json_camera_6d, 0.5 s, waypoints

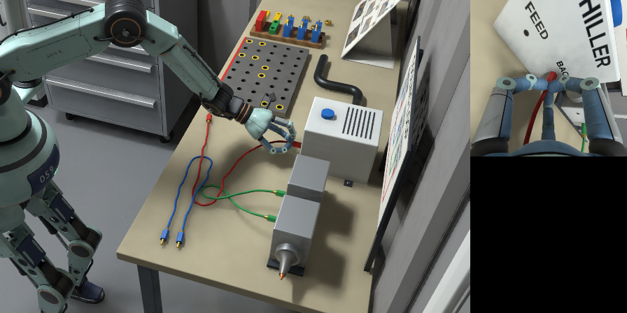R 166 -40 1493, 86 50 13, -3 30 -95, 3, tips 0 -10 133, 6 4 129, -11 5 133. Base. Camera 1053, 4 -72 -69
{"arm": {"position": [0.166, -0.040, 1.493], "rotation": [0.515, -0.814, -0.270, -0.028, 0.299, -0.954], "gripper": 0.003, "thumb": [0.000, -0.010, 0.133], "index": [0.006, 0.004, 0.129], "middle": [-0.011, 0.005, 0.133]}, "base": [0.000, 0.000, 0.000]}

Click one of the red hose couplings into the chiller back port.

{"arm": {"position": [0.182, -0.035, 1.488], "rotation": [0.512, -0.815, -0.272, -0.032, 0.299, -0.954], "gripper": 0.000, "thumb": [0.000, 0.005, 0.122], "index": [-0.007, -0.004, 0.119], "middle": [0.007, -0.004, 0.118]}, "base": [0.000, 0.000, 0.000]}
